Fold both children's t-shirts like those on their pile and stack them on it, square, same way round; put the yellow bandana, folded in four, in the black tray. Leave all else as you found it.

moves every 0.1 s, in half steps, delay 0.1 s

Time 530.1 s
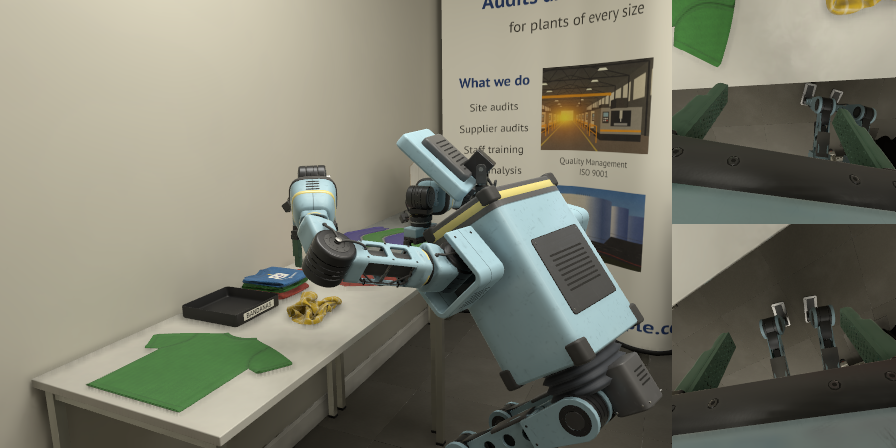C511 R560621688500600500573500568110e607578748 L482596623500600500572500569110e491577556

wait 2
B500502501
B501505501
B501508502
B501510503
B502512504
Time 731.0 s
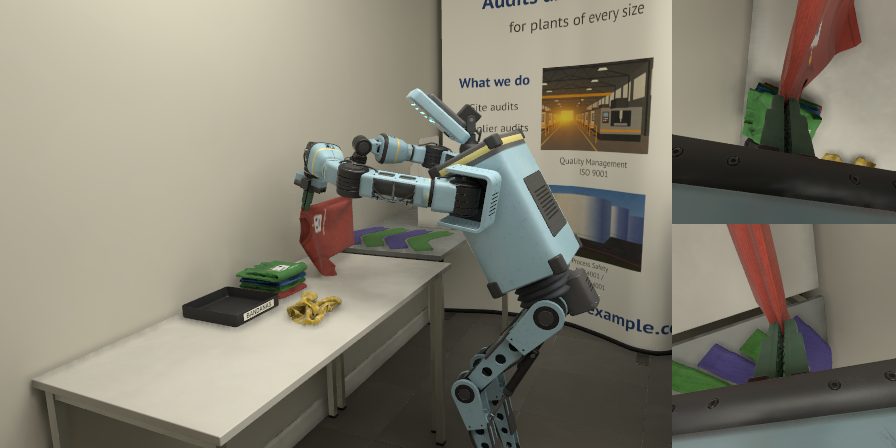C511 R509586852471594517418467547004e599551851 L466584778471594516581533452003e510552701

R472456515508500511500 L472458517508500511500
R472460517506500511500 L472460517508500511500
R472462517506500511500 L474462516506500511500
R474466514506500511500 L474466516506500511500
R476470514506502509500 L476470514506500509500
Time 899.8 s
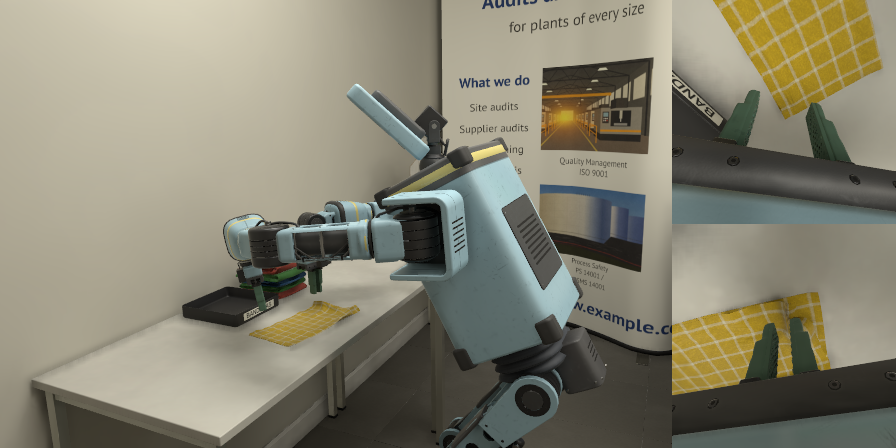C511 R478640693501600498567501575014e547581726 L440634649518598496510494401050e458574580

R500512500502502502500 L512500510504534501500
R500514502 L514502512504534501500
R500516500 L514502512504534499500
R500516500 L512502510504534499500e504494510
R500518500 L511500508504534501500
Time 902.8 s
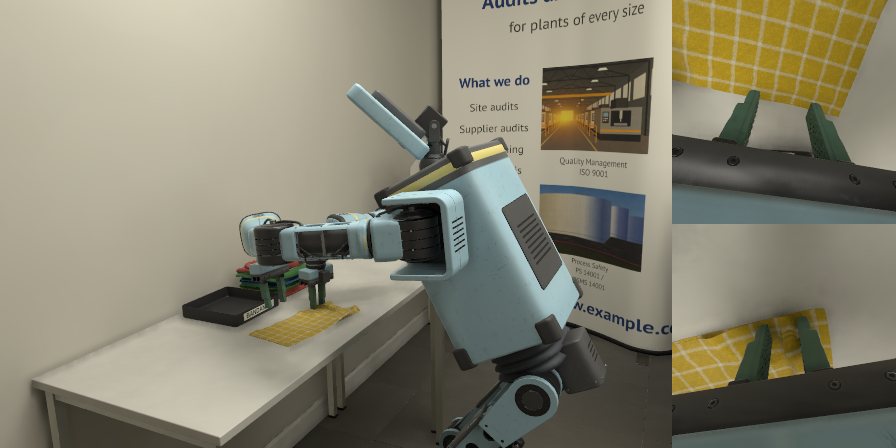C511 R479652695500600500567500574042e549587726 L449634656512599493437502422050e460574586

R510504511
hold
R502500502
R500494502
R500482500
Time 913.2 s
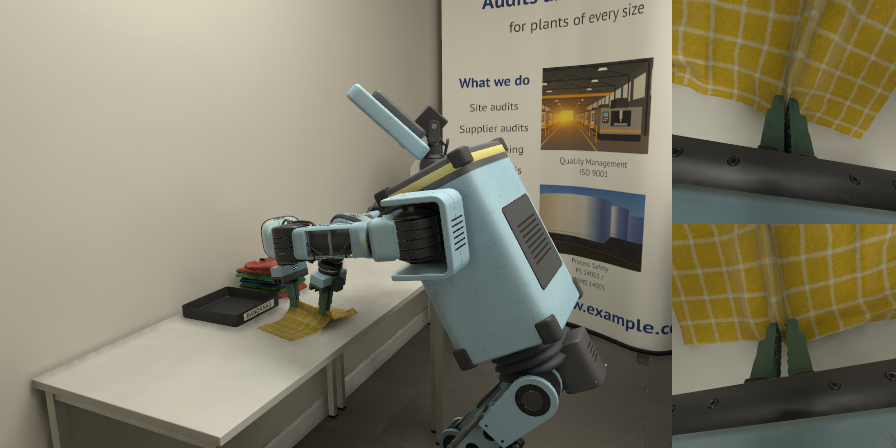C511 R484640654484598513562500578008e535583712 L461638671511599492438500422003e468576601

R500438500497496496500e497464507 L498436500497496496500
R498440502498496498500e497462507 L498438500497496496500
R498438502498494498500 L496440499497494496500
R498442502500490498500 L493444497498490498500
R499446504500484498500 L493444497498484498500
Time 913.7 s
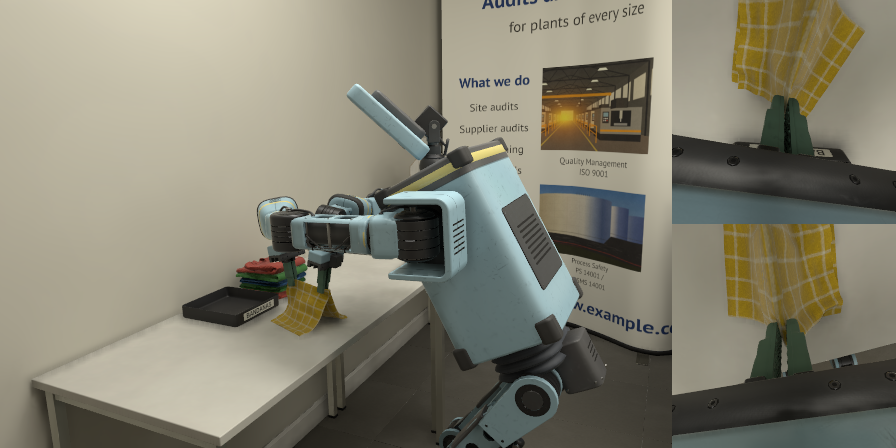C511 R483623655485598510558500582008e534574713 L460622671514599490442500418003e468568601

R497450507500480498500 L491448495500480498500e495468493
R498452511500480500500 L487452494500478500500
R498458511500480500500 L486458490500480500500
R498464511500482500500 L489464492500482500500
R498474511500486500500 L489474494500486500500
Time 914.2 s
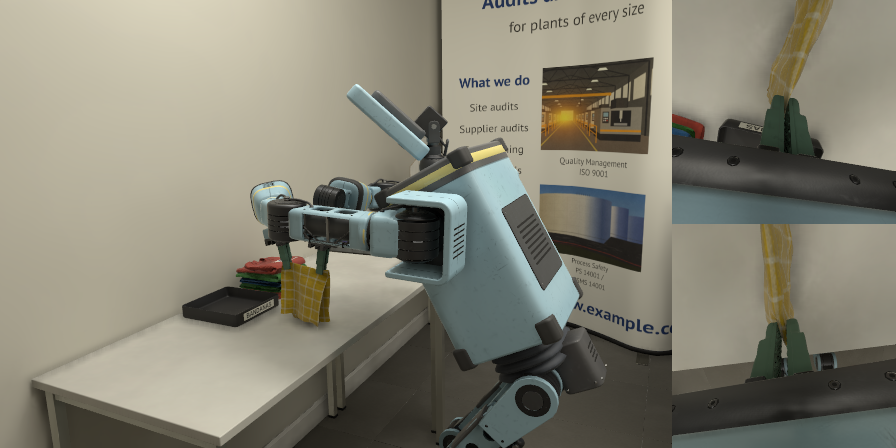C511 R483611657484598507542500591008e535568715 L457610669516598493458501409003e466562599

R499482508500492500500 L491484495498490500500
R501492504500496500500 L495492497
hold
hold
hold
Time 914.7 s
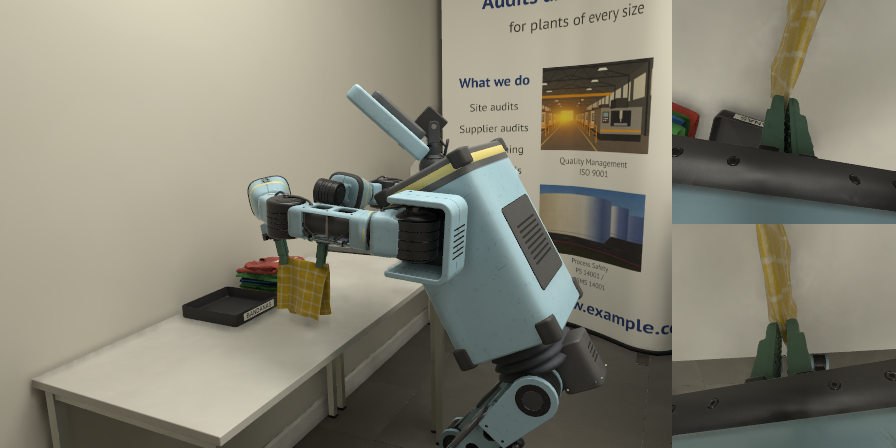C511 R483609658484598507538500592008e536567716 L456607669516598493462500407003e466560598

hold
hold
hold
hold
hold
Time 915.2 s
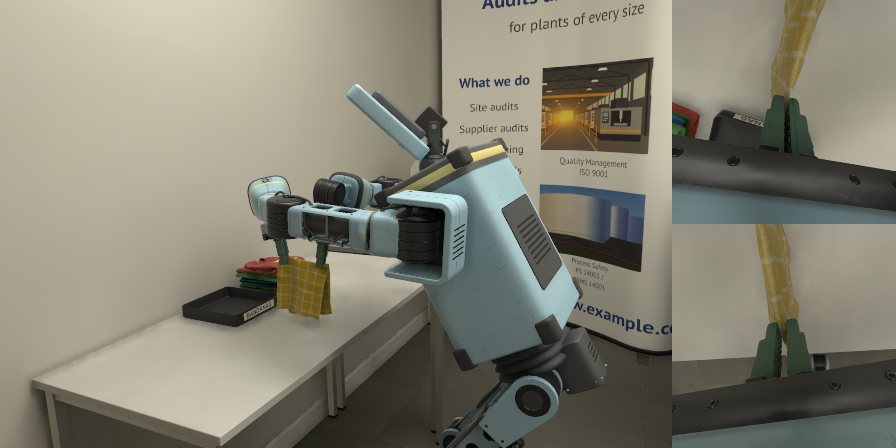C511 R483609658484598507538500592008e536567716 L456607669516598493462500408003e466560598

hold
hold
hold
hold
hold
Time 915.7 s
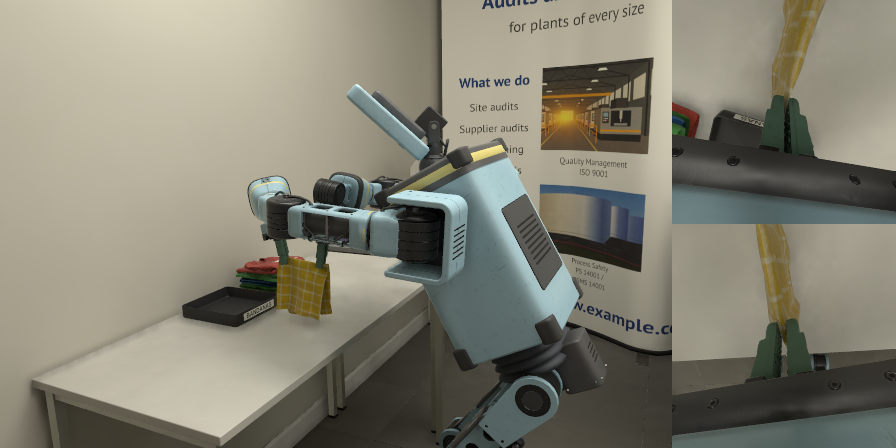C511 R483609658484598507538500592008e536567716 L456607669516598493462500408003e466560598

hold
hold
hold
R500498502500494500500 L498500498502496500500
R501498506500490500500 L497500496502490500500
R502500510500484500500 L499500492502484500500
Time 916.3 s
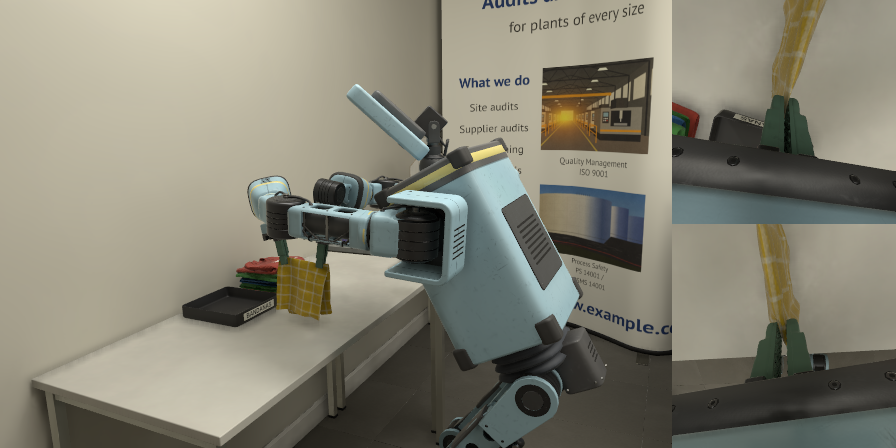C511 R483609658484598506536500593008e536567717 L456607668516598494464501407003e465561597

R504502512502480500500 L498500490500478500500
R505500515502474500500e512494514 L498500486502474500500
R505500517502470500500e517492519 L497500484502470500500
R505500519502466500500 L499500482502466500500
R505500519504464499500 L501500484502464500500
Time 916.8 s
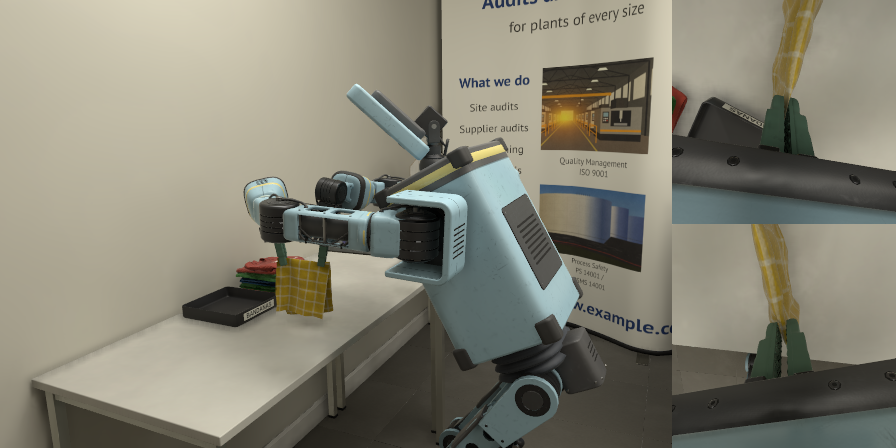C511 R484609662482598504514498599008e540566721 L455607665517599500486502401003e462561590

R503500520504464499500 L502500486502464500500e486496464
R503500518502464500500 L504500485502464500500
R501500518502466500500 L506500485502464500500
R501500518502466500500 L506498487502464500500
R501500518502464502497 L506500489502464502500
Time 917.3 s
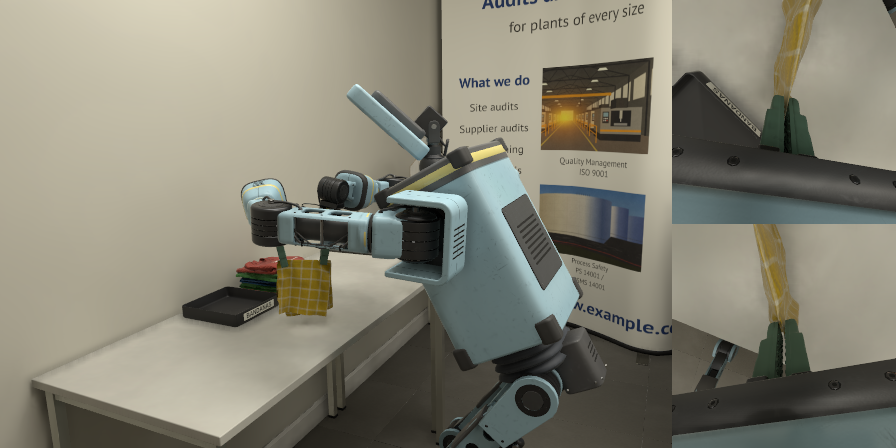C511 R484609667482598501480496598003e544567725 L457607661516598508520505402003e458561580

R501500516504464501500 L509500490502464502500
R499502516504464501500 L513502490504464501500
R499502516504464501504 L512502488504464501500
R497502517503464504500e516498514 L514502488503464504500e494492473
R496504515503464504500e514496512 L516502489503464504500e496488476
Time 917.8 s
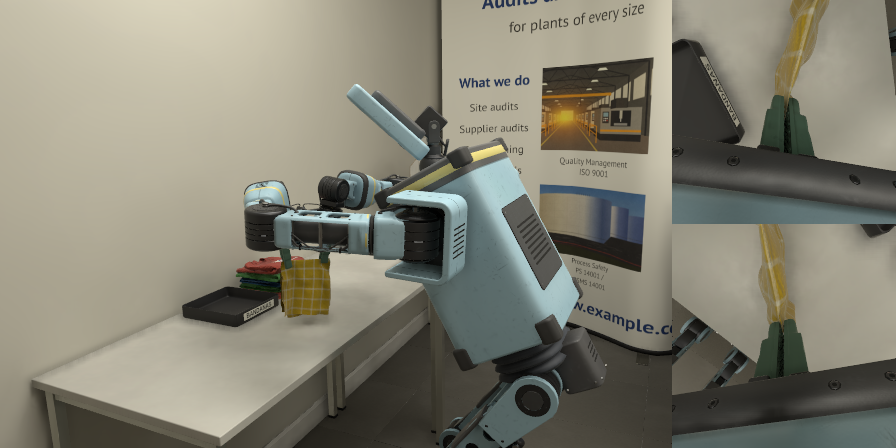C511 R484609672481598498449492586003e548567729 L460608658511598516551508414003e456561573

R497504517503464504500 L518504489503466504500e496494478
R496504515505466503500 L518504487502466502500e497498480
R494506515505466503500 L518506487502466502500e497498482
R494506513502468502500 L518506487502466502500e497496484
R496504511502472502500 L516504489502472502500e498496486
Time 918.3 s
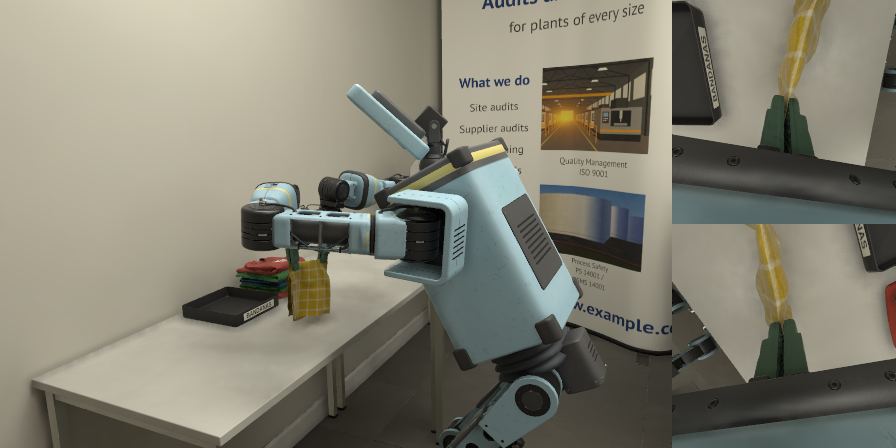C511 R483611676479598494425488565003e551568731 L464609655502598520575512435003e455560567

R495502509502476502500 L515502492502478502500e500492490
R497502507502482502500 L509502492502482502500e501494492
R497504505502488502500 L507502495502486502500
hold
hold
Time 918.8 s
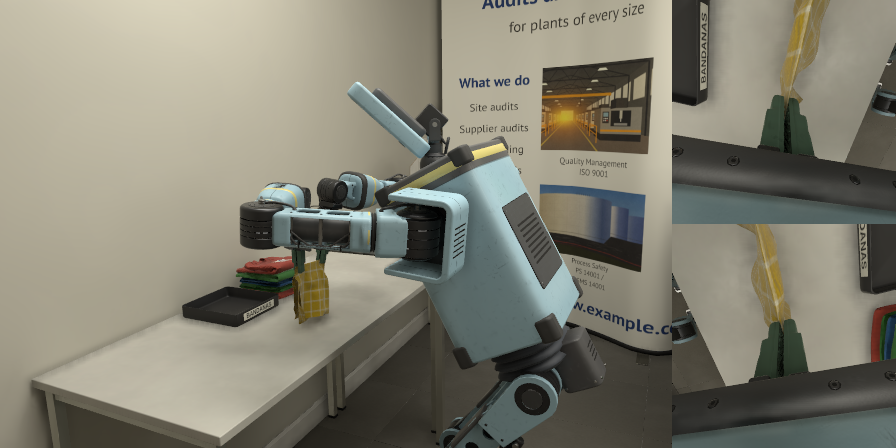C511 R482612678479598492415486550003e552568731 L468610653497597522585514450003e455559565

R500498500500500500500
L500500500
hold
hold
B502500500
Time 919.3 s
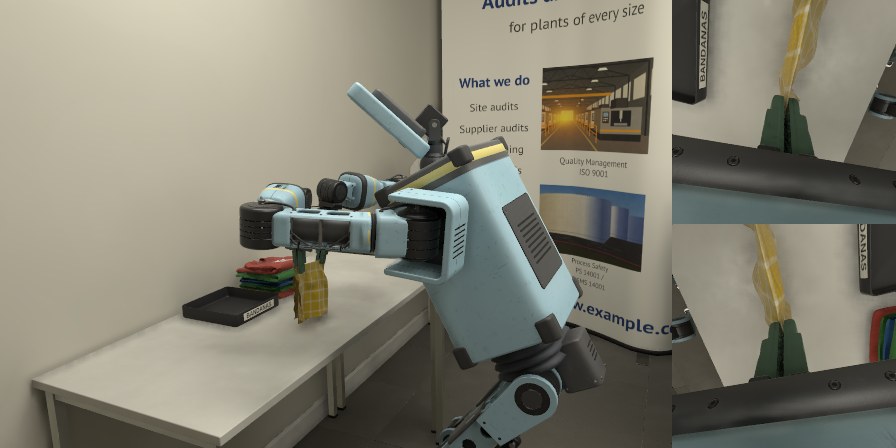C511 R482611678479597492415486550003e552568731 L468610653497597522585514450003e455559565

B511503500
B526508500
B541512500
B550515500
B551515500
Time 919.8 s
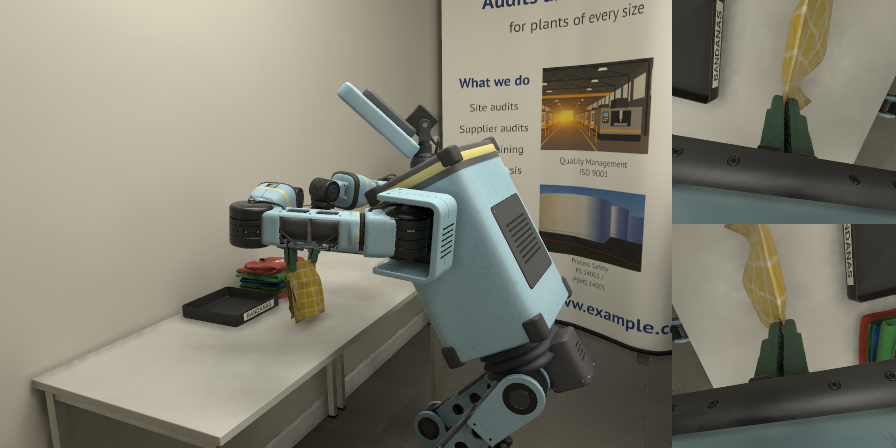C511 R470611681479597492415486550003e536568735 L455610656497597522585514450003e440559569

B546514499
B535511499
B519506500
hold
hold
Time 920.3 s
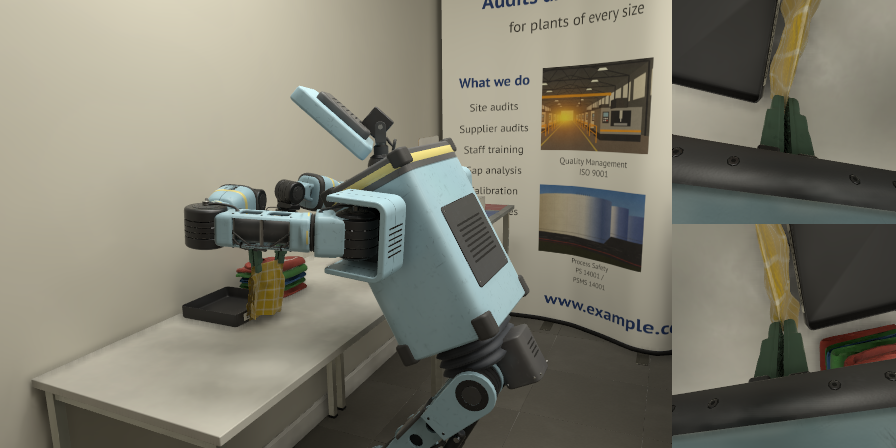C511 R449612686480598492415486550003e520568739 L435610661498597522585513450003e424559573

hold
hold
hold
hold
hold
